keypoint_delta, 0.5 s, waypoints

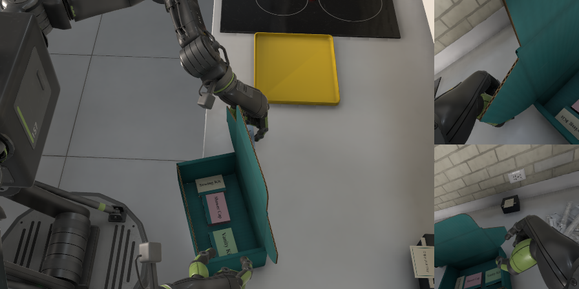R 20 831 369, 21 57 80, 97 0 -25, 24, tips 15 20 124, 15 74 126, 6 43 74, -10 40 66, -21 39 60. L 71 952 710, -1 99 -16, -100 0 5, 13, tips 15 -28 124, 15 -66 125, 7 -45 62, -11 -43 56, -22 -41 51. Base. Camera 1023, 0 81 59, 100 0 0

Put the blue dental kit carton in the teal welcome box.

R500499501496501501504501498t500500500i500500500m500500500r500500499l500500500 L500540497513500499488499500t501490497i501510498m500500500r500500500l500500500 B500500500
